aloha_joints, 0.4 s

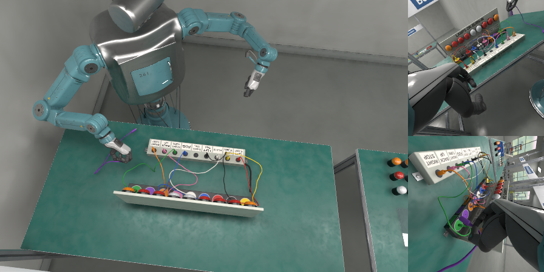R joints 8 59 -10 136 38 -70 -16, 425 -315 180, 36 -41 -84, 65 75 -8, 0, tips 18 39 107, 19 51 108, 7 44 66. L joints -7 66 18 104 100 -76 -30, 371 400 189, -17 -20 -97, -77 64 0, 10, tips 18 -29 106, 18 -65 107, 6 -44 74. Torso joints 351. Base. Camera 912 -198 1293, -35 23 -91, 49 87 3
[-0.114, 1.152, 0.321, 1.823, 1.740, -1.334, -0.520, 0.11, 0.018, -0.029, 0.106, 0.018, -0.065, 0.107, 0.006, -0.044, 0.074, 0.134, 1.026, -0.182, 2.373, 0.655, -1.228, -0.273, 0.00, 0.018, 0.039, 0.107, 0.019, 0.051, 0.108, 0.007, 0.044, 0.066, 0.351, 0.000, 0.000, 0.000]

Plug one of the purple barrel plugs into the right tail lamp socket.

[-0.114, 1.151, 0.321, 1.822, 1.740, -1.334, -0.522, 0.10, 0.018, -0.029, 0.106, 0.018, -0.065, 0.107, 0.006, -0.044, 0.074, 0.349, 0.745, -0.551, 2.134, 0.060, -1.073, -0.456, 0.00, 0.020, 0.055, 0.095, 0.023, 0.035, 0.096, 0.007, 0.045, 0.065, 0.352, 0.000, 0.000, 0.000]
